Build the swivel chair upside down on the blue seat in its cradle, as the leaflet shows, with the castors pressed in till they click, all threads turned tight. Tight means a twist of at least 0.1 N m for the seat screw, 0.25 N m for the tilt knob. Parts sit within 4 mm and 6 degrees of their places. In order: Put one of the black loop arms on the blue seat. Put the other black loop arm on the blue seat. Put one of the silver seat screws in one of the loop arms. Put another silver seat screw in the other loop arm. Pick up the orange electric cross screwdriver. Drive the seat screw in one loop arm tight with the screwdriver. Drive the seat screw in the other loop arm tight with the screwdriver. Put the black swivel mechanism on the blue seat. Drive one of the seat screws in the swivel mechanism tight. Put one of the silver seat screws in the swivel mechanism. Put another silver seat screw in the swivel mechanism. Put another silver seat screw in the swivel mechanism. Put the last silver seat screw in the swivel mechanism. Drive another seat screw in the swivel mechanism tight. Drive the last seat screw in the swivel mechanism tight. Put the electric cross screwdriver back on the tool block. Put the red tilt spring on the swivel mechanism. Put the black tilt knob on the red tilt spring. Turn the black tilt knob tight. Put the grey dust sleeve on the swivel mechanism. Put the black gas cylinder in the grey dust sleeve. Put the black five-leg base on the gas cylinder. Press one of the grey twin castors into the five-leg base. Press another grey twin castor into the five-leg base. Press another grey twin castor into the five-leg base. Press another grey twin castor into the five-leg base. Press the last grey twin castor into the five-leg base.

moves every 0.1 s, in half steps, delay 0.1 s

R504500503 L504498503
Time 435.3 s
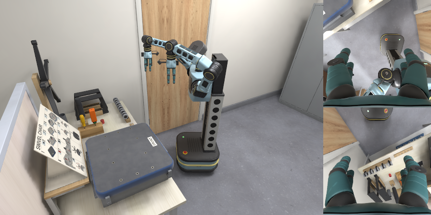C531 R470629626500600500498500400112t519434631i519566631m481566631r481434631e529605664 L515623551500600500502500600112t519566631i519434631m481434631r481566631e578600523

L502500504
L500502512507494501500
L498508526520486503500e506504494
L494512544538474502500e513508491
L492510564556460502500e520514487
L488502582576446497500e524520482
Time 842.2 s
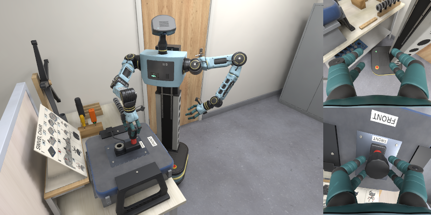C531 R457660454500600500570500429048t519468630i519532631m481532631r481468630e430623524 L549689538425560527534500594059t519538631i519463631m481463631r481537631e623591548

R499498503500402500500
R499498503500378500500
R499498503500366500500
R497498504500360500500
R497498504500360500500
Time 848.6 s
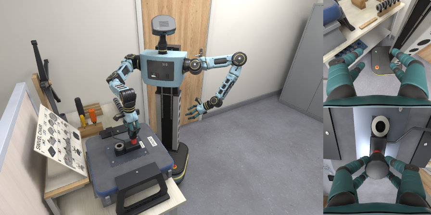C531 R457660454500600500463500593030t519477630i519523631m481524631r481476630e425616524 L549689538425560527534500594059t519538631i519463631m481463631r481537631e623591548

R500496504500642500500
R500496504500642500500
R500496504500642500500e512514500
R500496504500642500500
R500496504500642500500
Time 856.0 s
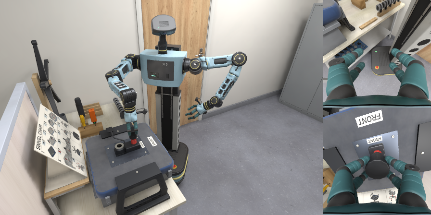C531 R457660454500600500523500403030t519478630i519524630m481525631r481476630e424611523 L549689538425560527534500594059t519538631i519463631m481463631r481537631e623591548

R497500504500546500500
R497498504500582500500e509510495
R497498504500612500500
R497498504499630498500t499520492i500466484m500465484r500534484
R497498504499638498500t499523491i500463481m500461481r500537481
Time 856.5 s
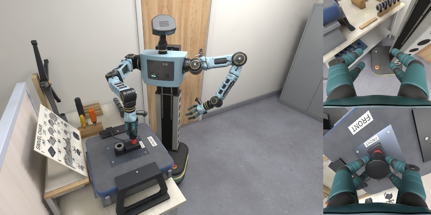C531 R457660454500600500467500406030t519478630i519524630m481525631r481476630e424612524 L549689538425560527534500594059t519538631i519463631m481463631r481537631e623591548

R497498504499642498500t499525489i500459477m500458477r500541477
R497498504500642500500
R497498504500642500500
R498498505500642500500i500460478
R498498505499642498500
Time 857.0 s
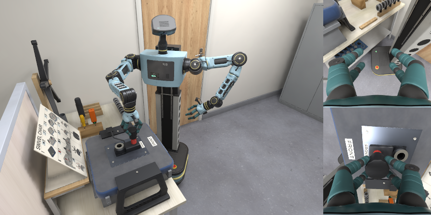C531 R457660454500600500405500468029t519478630i519523630m481525631r481476630e425613523 L549689538425560527534500594059t519538631i519463631m481463631r481537631e623591548

R498498505499642498500
R498498505499642498500e506514499
R498498505500642500500
R498498505500640500500
R499498507500640500500
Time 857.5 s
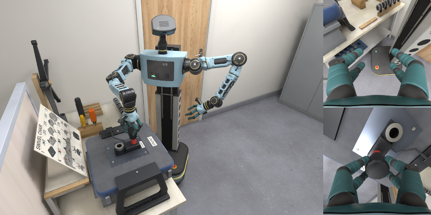C531 R457660454500600500429500571029t519478630i519523630m481525631r481476630e425615524 L549689538425560527534500594059t519538631i519463631m481463631r481537631e623591548

R501498506500642500500
R501498506500642500500
R500498504500642500500
R500498504500640500500
R500498504500640500500
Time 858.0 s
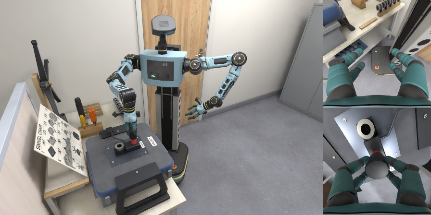C531 R457660454500600500522500598029t519478630i519523630m481525631r481476630e426617524 L549689538425560527534500594059t519538631i519463631m481463631r481537631e623591548

R500498504500642500500e512514500
R500498504500642500500
R502498504500642500500
R502498504500642500500
R501498502500642500500
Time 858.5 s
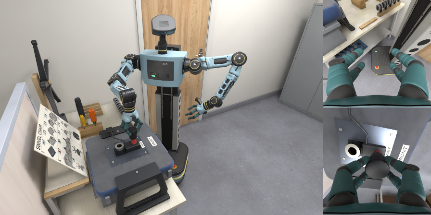C531 R457660454500600500590500543029t519478630i519523630m481525631r481476630e427620524 L549689538425560527534500594059t519538631i519463631m481463631r481537631e623591548

R499498503500642500500
R499498503500642500500
R499498503500642500500
R499498503500634500500
R499498503499596498500e511510499
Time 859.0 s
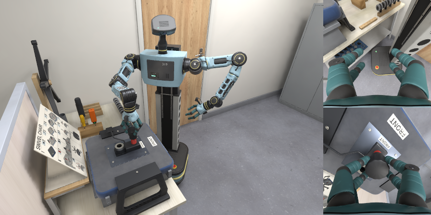C531 R457660454500600500584500446029t519478630i519523630m481525631r481476630e429622524 L549689538425560527534500594059t519538631i519463631m481463631r481537631e623591548

hold
R499496503500520500500
R499496503500506500500t499519493i501467484m501465484r501534484
Rt499516494i501471487m501469487r501530487
Ri501471487m501469487r501530486
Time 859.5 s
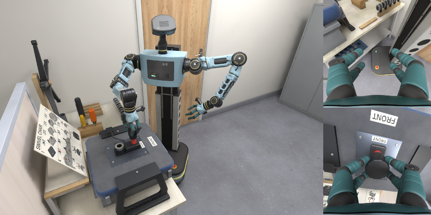C531 R457660454500600500563500422030t519477630i519524630m481525631r481475630e430623524 L549689538425560527534500594059t519538631i519463631m481463631r481537631e623591548

Rt499518493i501469485m501467485r501533485
R497498504t500510497i501483494m501483494r501518494
Rt500501500i500501500m500501500r500501500
R497500504t500498500i500502500m500502500r500498500
Rt500496500i500504500m500504500r500496500
Rt500493500i500505500m500505500r500494500
Rt499492500i500506500m500505500r500493500
R499498503500488500500t499495500m500503500r500496500
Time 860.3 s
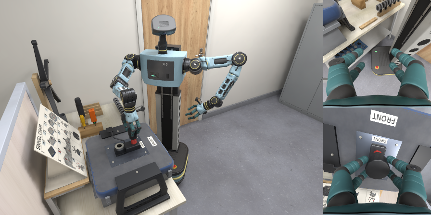C531 R457660454500600500563500422044t519470630i519530631m481531631r481469631e430623524 L549689538425560527534500594059t519538631i519463631m481463631r481537631e623591548

R499498503500466500500t500498500i500502500
R499498503500434500500t500500501
R499498503500402500500
R499498503500378500500
R497500504500366500500
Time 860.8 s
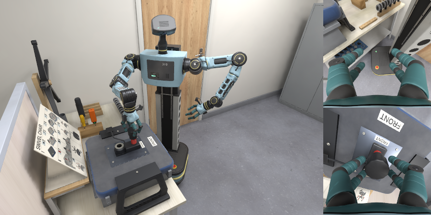C531 R457660454500600500592500460048t519468631i519532631m481532631r481468631e429621524 L549689538425560527534500594059t519538631i519463631m481463631r481537631e623591548

R497500504500360500500
R497498504500358500500
R499498503500358500500e499492498
R499498503499358498500
R499498503499360498500
